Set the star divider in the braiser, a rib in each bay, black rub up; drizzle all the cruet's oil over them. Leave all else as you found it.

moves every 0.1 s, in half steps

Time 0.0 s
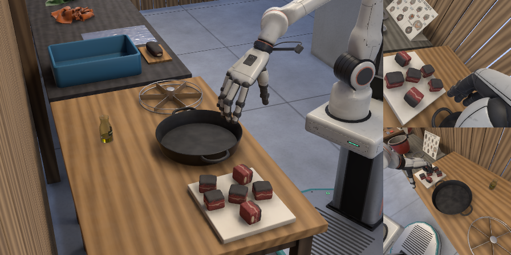C533 R543713611500600499428499431136t521485675i530648677m506649678r482650673l460647646e655619674

hold
hold
Ri501500500m501500500r500485502l500497502
Ri503500500m502500500r501441491l502469509
Rm503500500r502417458l509424494
Ri502501500r503434425l510416453
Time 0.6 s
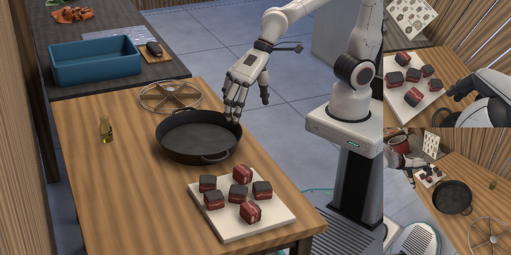C533 R543713611500600499428499431136t521485675i533648677m508649678r484570643l467583648e655619674

Rr501474440l505452435
Rr501495474l502489452
Rr501500497l500501485
Ri501499500r501500494l501501494
R494500511t500506502i501494501m500494500
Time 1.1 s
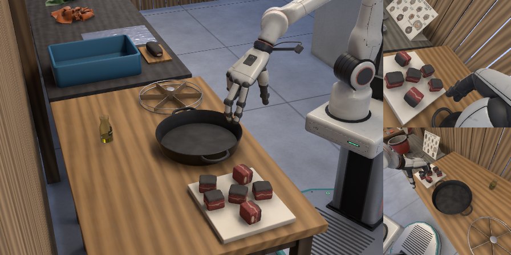C533 R543713611500600499428499431136t521484675i533646678m509649678r486557598l470555588e655619674

R485502527500498500500t500511501i500490500m500488500r500500496
R472506546t500511501i500494499m500488500
R461510564500496500500t500511500i500496498m500488500
R454512578500496500500t500511500i500493499m500488500
R447512587500496500500t500511500i500489500m500488500
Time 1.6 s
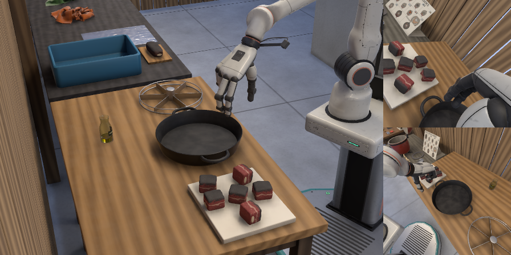C533 R535715625499600499430499429108t522502677i533632678m509630678r486557594l470556585e651619671

R446514592500496500500t500511500i500489500m500488500
R444514592502496500500t500511500i500488500m500488500
R446514592502496500500t500510500i500489500m500488500
R447514594502496500500t500509500i500488500m500489500
R446514592502496500500t500509500i500495500m500495500
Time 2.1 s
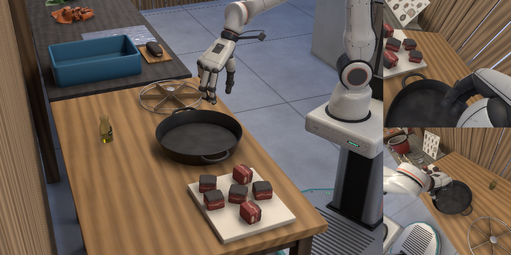C533 R518719652500600499433499426069t522520677i533611678m509609678r486557594l470556585e634619670

R446512590502494500500t500502500i500495500m500497500
R446512592t500503500i500497500
R446514592502496502500t500499500i500499500
R446514592502496502500t500507499i500497499m500496499r500500498l500500498
R448514589502496502500t500503500i500499500m500499500r500500499l500500499
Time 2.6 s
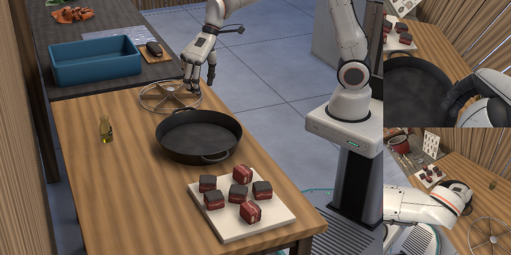C533 R503723677500600499437500422059t522526676i533607678m509605677r486557593l470556584e614624678

R448512589502496502500t500504500i500497500m500499500
R446512590502496500500t500499500i500501500m500502500r500500501l500500501
R446514590502496500500i500501500
R448514589500496502500
R448520589500496502500
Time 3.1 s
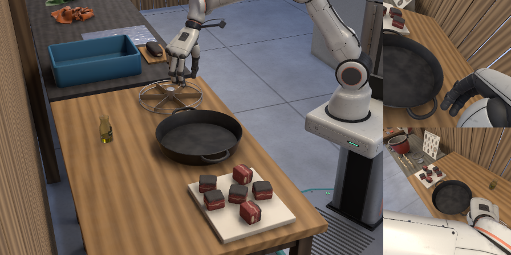C533 R490726700501600499440500420060t522526676i533607678m509607678r486557594l469556585e596636690

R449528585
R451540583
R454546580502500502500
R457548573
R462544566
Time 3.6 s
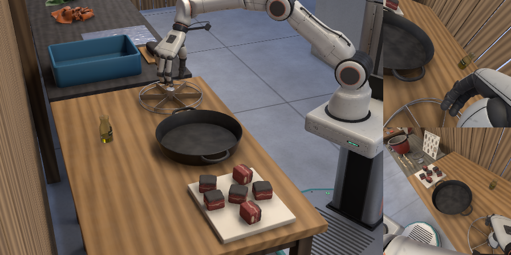C533 R475738724501600499441500419061t522526676i533607678m509607677r486557594l469556585e580656704

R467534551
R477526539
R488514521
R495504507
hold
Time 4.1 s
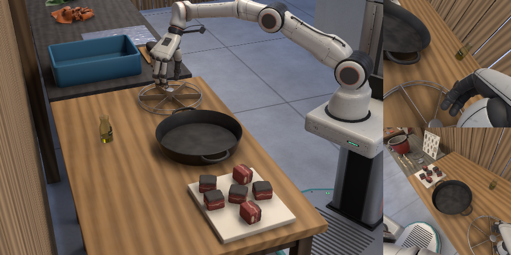C533 R470743732500600500441500419061t522526676i533607678m509607678r486557594l469556585e574670710

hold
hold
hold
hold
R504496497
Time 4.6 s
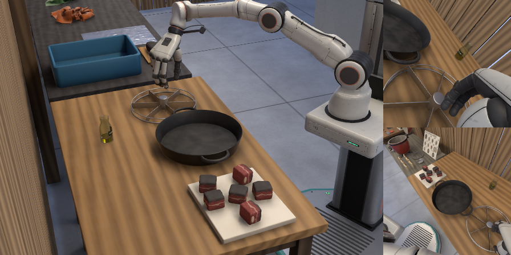C533 R470743732500600500441500419061t522526676i533607678m509607677r486557594l469556585e574670710

hold
R502496498
hold
hold
R497498482
R489500465
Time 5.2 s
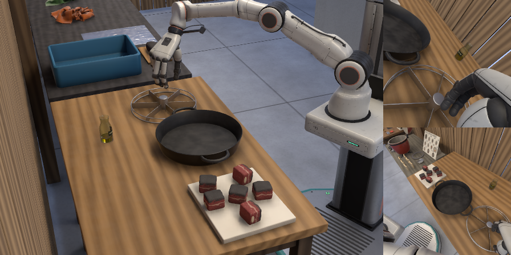C533 R470743730500600500441500419061t522526676i533607678m509607677r486557594l469556585e574669709

R482502446
R478502439
R478504439
R484510446
R489522465
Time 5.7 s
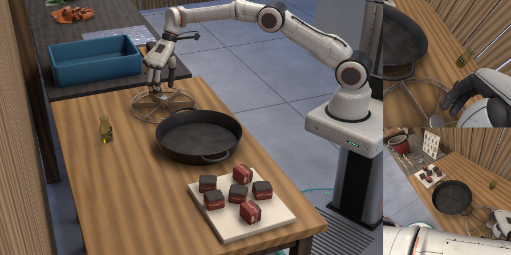C533 R464745715501600500441501419061t522526676i533607678m509607677r486557594l469556585e572667702

R497530486
R501534496
R502530500
R502516500
hold
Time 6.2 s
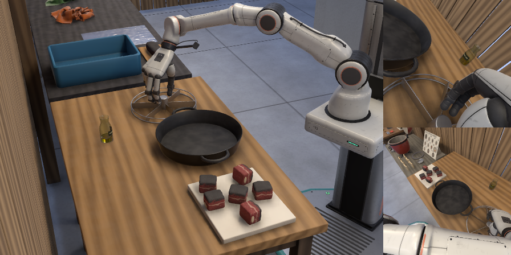C533 R463753714500600500441500419061t522526676i533607678m509607677r486557594l469556585e571669702

hold
hold
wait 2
Rt500506500i500495500m500495500
Rt500511500i500489500m500490500
Rt500511500i500488500m500489500
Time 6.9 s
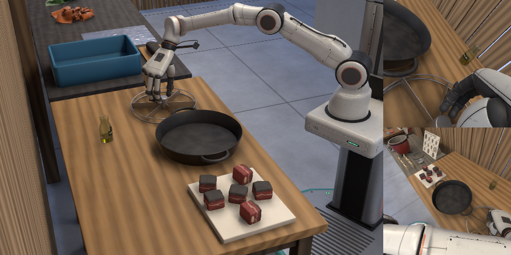C533 R463753714500600500441500419045t522534676i533599678m509600678r486557594l469556585e571669702

Rt500510500i500488500m500489500
Rt500509500i500489500m500489500
Rt499509500i500499500m500496500
Rt500502499i500497499
Rt501510497i499493498m500496498r500500497l501500497
Rt501514496i499489497m500493497r500500496l501501496
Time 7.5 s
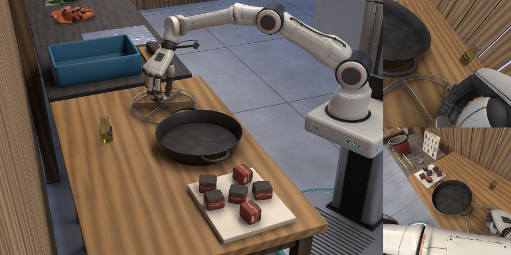C533 R463753714500600500441500419031t522540677i534592678m509591678r486557593l470556584e571669702

Rr500500496
Rt501516496i498490498m500493498r500500496l501501496
Rr500500496
R498494509t502516496r500501496l501501497
R488490525i499490497r500501496l500501497
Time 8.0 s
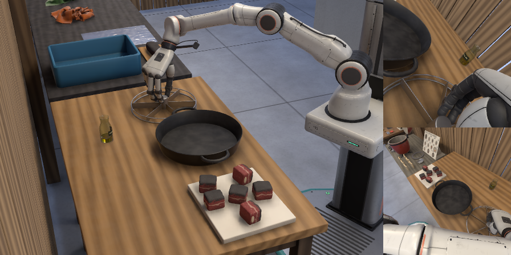C533 R463753714500600500441500419029t521540677i534591679m509590678r486557586l470557578e571669702

R482472536t502517495m500493497r500501496l500501497
R484442534t502519495i498489497m500492497r499501496l500501497
R493414516t503522494i498488496m499491496r499501497l500501497
R506400491i498487496m499490496r500502498
R518416466r500502498
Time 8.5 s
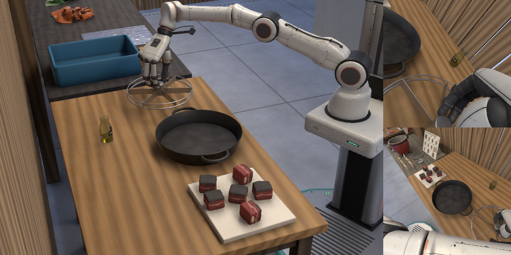C533 R460740720500600500441500419029t521540676i534591678m509590677r486558581l469559573e569676705

R527450450t503523493l500500499
R532482443
R533490437
R539488425
R548488411
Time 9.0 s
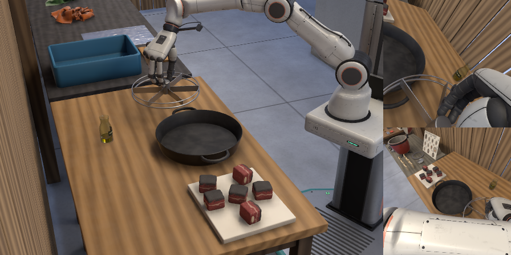C533 R468731703500600500441500419028t522541676i535591678m508590677r486560580l469559572e579653695

R553488402
R551486403
R551486403
R553488402
R551488403
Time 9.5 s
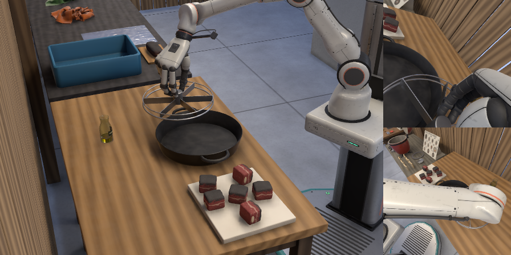C533 R482729677500600500441500419028t522541676i535591678m508590677r486560580l469559572e593636682

R551488403
R551488403
R553488402
R548488409
R542490421
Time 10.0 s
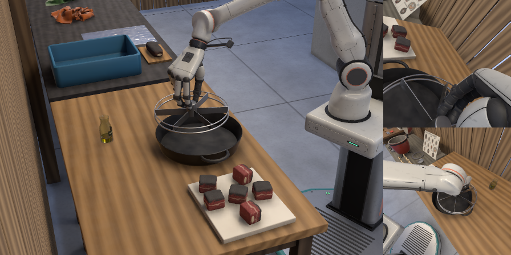C533 R494727653500600500441500419028t522541676i535591678m508590677r486560580l469559572e606627672

R532492441
R523492459
R512494479
hold
hold
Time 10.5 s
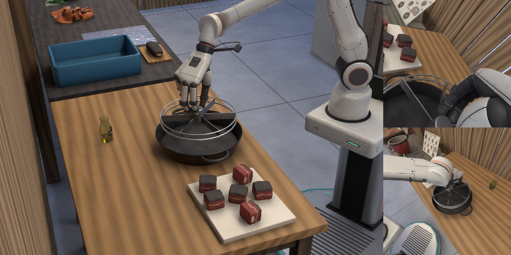C533 R500727641500600500441500419028t522541676i535591678m508589677r486560580l469559572e611625670

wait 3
R502496502
hold
R502496502
hold
Rt503522494i497486496m500492497r499501499
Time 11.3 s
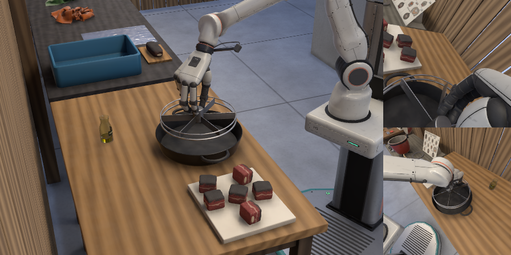C533 R500727641500600500441500419028t522541676i535591678m508589677r486560580l469559572e611625670

R502498500
R504512499
R504530499
R504550501
R504564501
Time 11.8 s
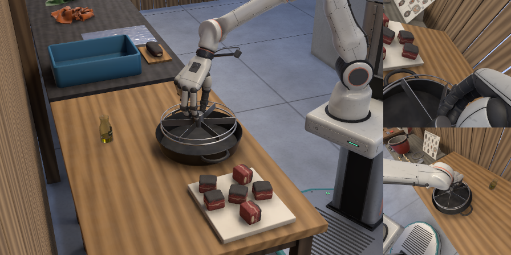C533 R500732641500600500441500419028t522541676i534591679m508590677r485561579l469559572e608626670

R504566501
R504558499
R504544499
R502528500
R502518502
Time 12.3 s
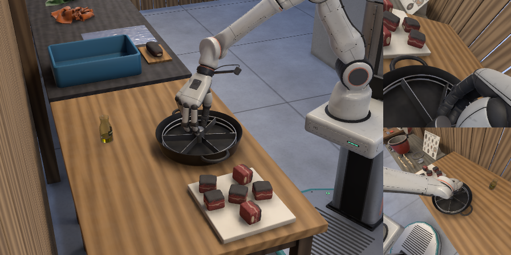C533 R500749641500600500441500419028t522541676i534591679m508590677r485561579l469559572e602629670

R504516501
R504508499
hold
hold
hold
R500498502
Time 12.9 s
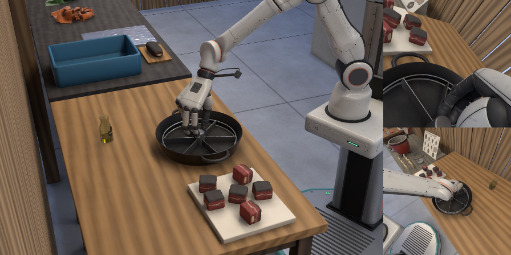C533 R500752641500600500441500419028t522541676i534591679m508589677r485561579l469559572e601630670

R500502500
R502506500
R502496500
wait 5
Rt501513497i498492498m500496499
R504494501t500501500i500499500m500499500
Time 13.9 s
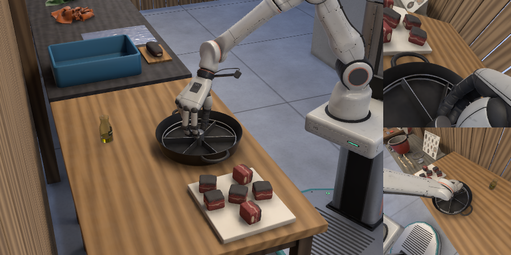C533 R500752641500600500441500419029t522540677i534591679m508590677r485561579l469559572e601630670

R502478502t500499500i500501500m500501500
R502458500t500499500i500501500m500502500
R504440491500498500500t500499500i500502500m500503500
R512436475t500494500i500508500m500507500r500499502l500499502
R520452445500494500500t500489500i500512499m500512500r500497509l501497507
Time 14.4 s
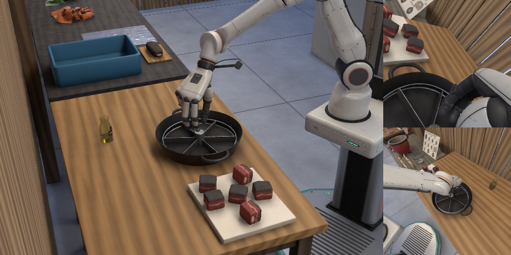C533 R501740639500600499442499419036t522537677i534595679m508594678r485560580l468559573e606627669

R529474417500488500500t500485500i500515499m500516500r500498507l501498505
R534490402502486498500t500490500l501498507
R534494402500488500500r500500503l501499506
R532494402498488500500l501499505
R534494402498486500500r500500503
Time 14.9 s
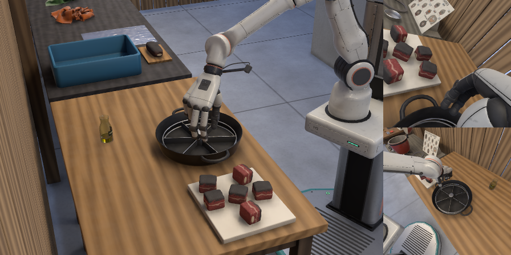C533 R509736614500600500451500413066t522523677i534610678m509610678r486558589l469556583e611625663

R533494404500486500500r500500503l501500501
R534494402498488500500r500500503l501500501
R535494404498488500500
R534492402498488500500r500499502
R532494402498488500500
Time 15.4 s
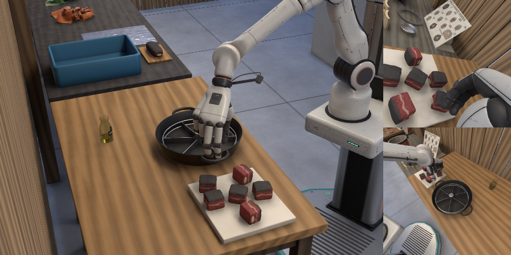C533 R518735587500600501462501408066t522523677i534610678m509610678r486558593l470555585e611626655

R533494404498488500500
R533494404498488500500
R531498409498488500500
R529510417496492501500
R525520430496496501500
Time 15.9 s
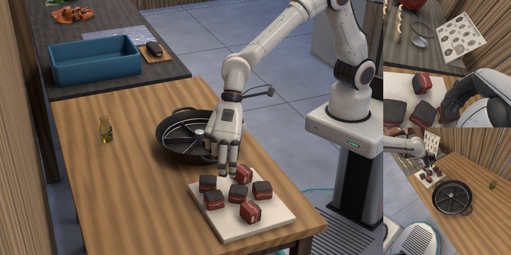C533 R526735564500600502472501404066t522523677i534610678m509610678r486557594l470555585e609629646

R519522450
R514518467
R505508485
hold
hold
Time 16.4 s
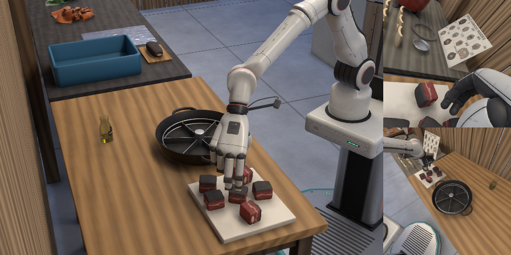C533 R529739553500600501472500404066t522523677i534610678m509610678r486557594l470555585e608631642

hold
hold
hold
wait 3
R503512506
R507526507
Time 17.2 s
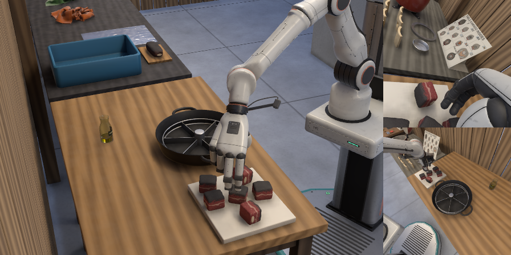C533 R529740553499600500472500404066t522523677i534610678m509610678r486557594l470555585e608631642

R507534505
R506534501
R504530499
R504526499
R502514500
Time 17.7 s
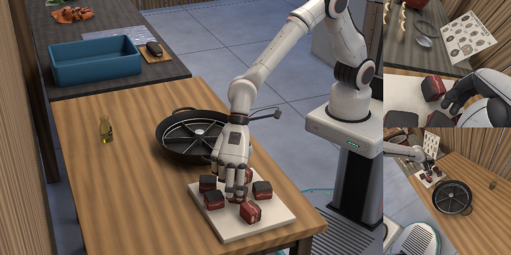C533 R530749553500600500472500404066t522523677i534610678m509610678r486557594l470555585e605633640

hold
hold
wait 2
Rt499506500i500495500m500495500
R500500502t499512500i500489500m500489500
Rt500512500i500488500m500488500
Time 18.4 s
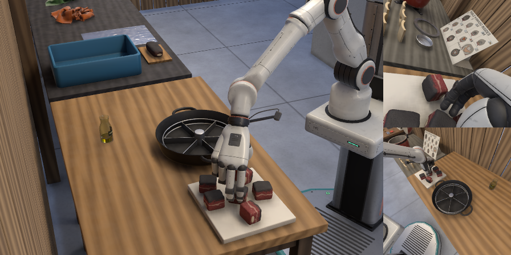C533 R530750553500600500472500404054t521529677i534604678m508604678r486557594l470555585e605633640

Rt500501500i499500500m501500500
Rt500504499i499498500m500498500r500500498l500500499
Rt501509498i499495499m500496499r500500496l501500496
Rm500494499r500500496
R502494502r500500496l501501496
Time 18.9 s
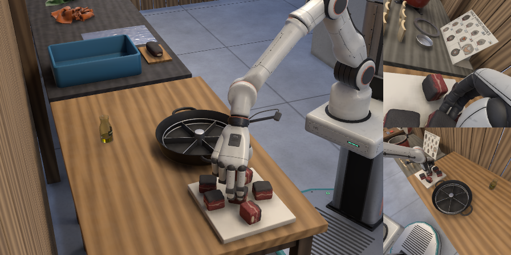C533 R530750553500600500472500404038t522538676i533598678m509598677r486557590l470555581e605633640

R502480502t500505499m500497499r500500496l501501496
R500460502i500497500m500497499r500501496
R499436504t500506499r500501496l500501497
R496424513i500496499m500497499r500501496l500501497
R484432542500504500500i500496499m500496499r500501496l500501497
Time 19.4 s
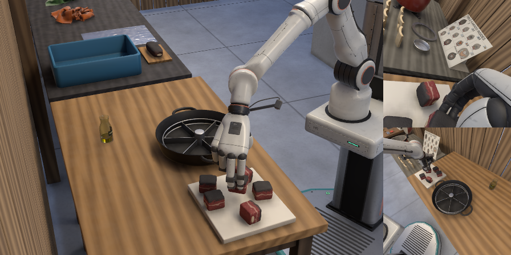C533 R530740554499600500472500404037t522539676i533597678m509597677r486557584l470557576e609630643

R469454571502508500500l500501497
R458476591502510498500r499502498
R457492596500508498500t500506499r499502498l500501498
R458500598500508498500l500501499
R456500598502510500500r500502499
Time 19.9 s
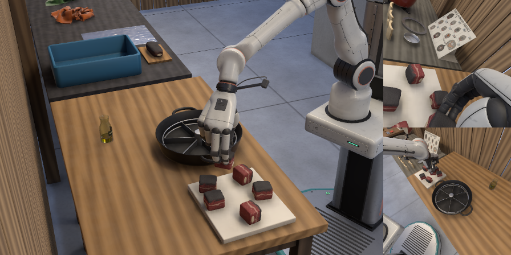C533 R521732574499600499466499406035t521539676i534596677m509595677r486559580l469559572e611627653

R456500598502510500500i499496500
R457498598502510500500
R459498595502510500500t501506499m500497500
R457498596502508500500t501507499i500496499m500496500
R456498598502508500500
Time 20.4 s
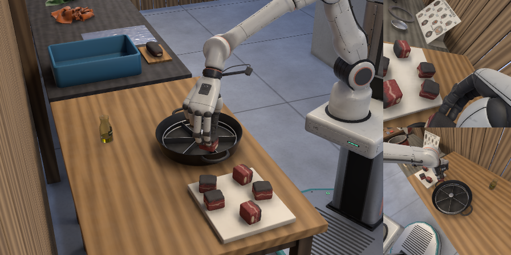C533 R508732603500600499456499410034t521539676i533595678m509595678r486561580l469559572e608627660

R459502593502510500500
R471520573t500505499
R481538548502504500500t500504499i500498499m500498499r500500501l501499501
R490546522t500503500i500498500r500499503l501499503
R500540508t500502500r500498505l501498504
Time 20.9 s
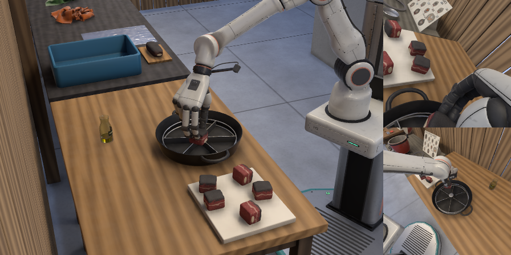C533 R500739620501600500452500412036t521538677i534595678m509595678r486560581l469558574e602629664

R504520499r500498504l501499504
Rr500499504l501499503
R502496500m500498500r500499503l501499503
Rt500503499i500498499r500499503l501499503
Rm500499500r500499503
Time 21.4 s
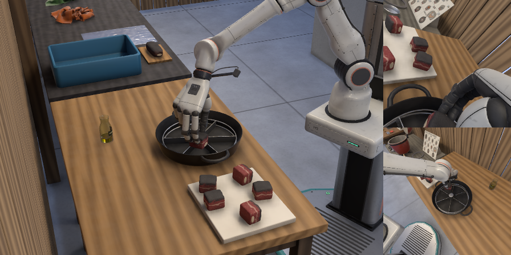C533 R500742620501600500452501412037t521537677i534595678m509595678r486558588l470556579e601630664

Ri500499500l500500502
Rr500500502l500500502
R504498497t501505499i499497500m499498499l500500501
Rr500500499l501500499
hold
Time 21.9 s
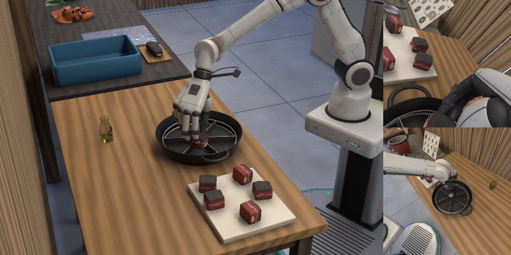C533 R500742619501600500452501412037t521536677i534595679m509595678r486558590l470556582e601630663

R502496502i500498499
hold
R502504502
R502520502t500506499m500498499
R504532499t500507499i500497499m500497499r499501498l500501499
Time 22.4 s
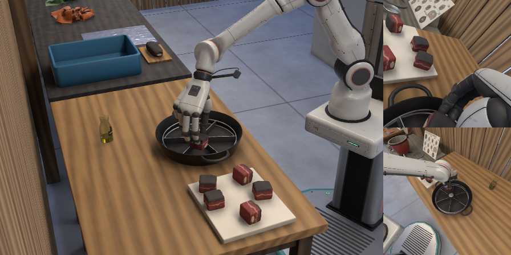C533 R500744620501600500452501412037t521537677i534595678m509595678r486557589l470556580e600630663

R504534499r499501497l500501498
R504534499r500501497l500501497
R504532501
R504522501t501505499
R502508502l501500500
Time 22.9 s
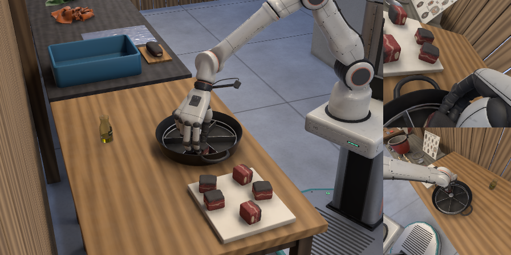C533 R501753619501600500452501412035t521538677i534595678m509594678r486558586l469557577e597633663

Rt501504500m500498500r500500501l501500501
hold
Rt500504499i500498500r500500502l500499502
Rt500504499
Rt500503499i499499500m500499499r499500502l500499502
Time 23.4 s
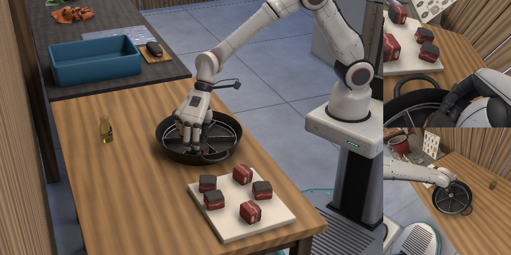C533 R500754619501600500452501412037t521537677i534595678m509595678r486558588l469556579e596633663

Rt500499500i499503500m500503500r499500503l501500502
Rt500494500i500507500m500507500r500498504l500500502
Rt500494500i500507500m500508500r500499504l500500502
Rt500495499r500500503l500500503
R502500500
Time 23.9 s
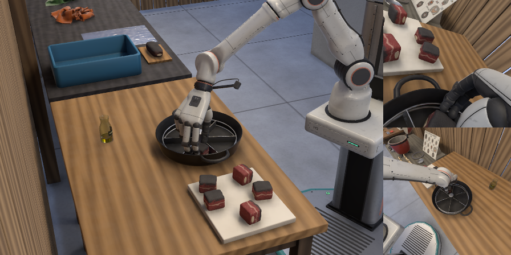C533 R500753619501600500452500412052t521530677i534603678m509603678r486557593l469556583e597633663

Rr500500501l501499502
hold
R502488502
R502468502
R503448493500502500500
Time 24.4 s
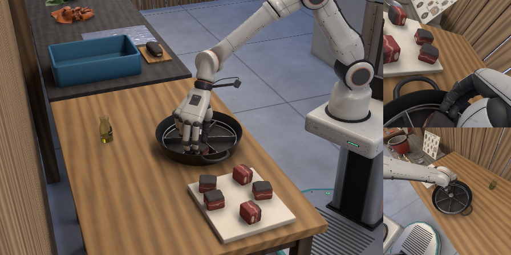C533 R500751619500600500452500412054t521529676i534604678m509604678r486557594l470555585e598632663

R505432483500506500500
R508436456500514500500
R514458424500526500500
R519480405502532500500
R517488405502532502500
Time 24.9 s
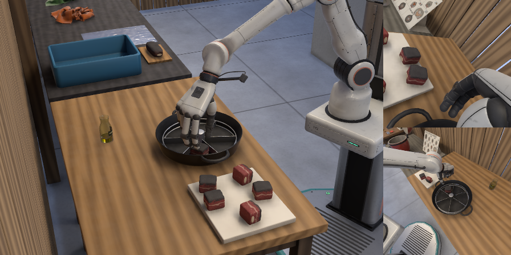C533 R503739607501600500440501420054t521529676i533604678m509604678r486557594l470555585e607627659

R514488412500530502500
R513490420498526502500
R514492426498524502500
R513492430500524502500
R513492428500524502500
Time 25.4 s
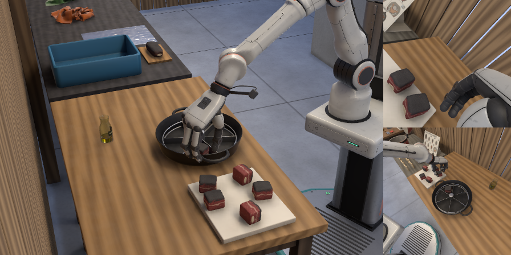C533 R506737585501600501421501439054t521529676i533604678m509604678r486557594l470555585e610627651

R513492428498524502500
R513490428498524502500
R512490426500524502500
R513492418500526502500
R513502420498522500500
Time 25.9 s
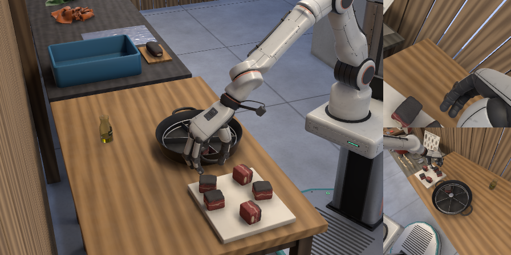C533 R509735565500600501409501458054t521529676i533604678m509604678r486557594l470555585e610630641

R514514422498514500500
R512522437500508502500
R510520455
R505512475
R502504491
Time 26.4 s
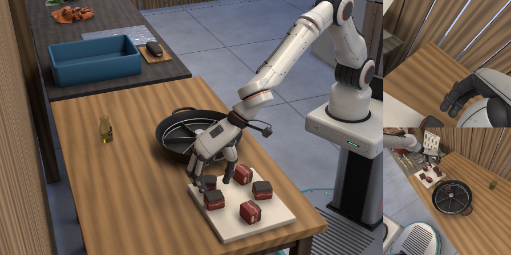C533 R512739547500600501405500468054t521529676i533604678m509604678r486557594l470555585e607636631

hold
hold
hold
hold
hold
R499498504
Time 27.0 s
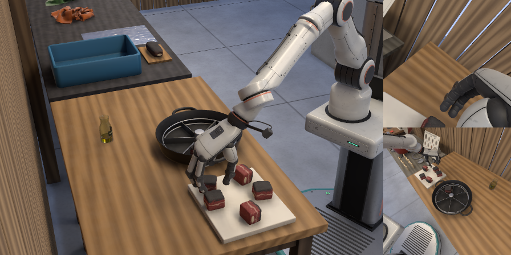C533 R512739547500600500405500467054t521529676i533604678m509604678r486557594l470555585e607636631

hold
hold
R502500502i500501500
R503512504t500494501i500506500m500506500
R503524504t500490501i500510500m500510500
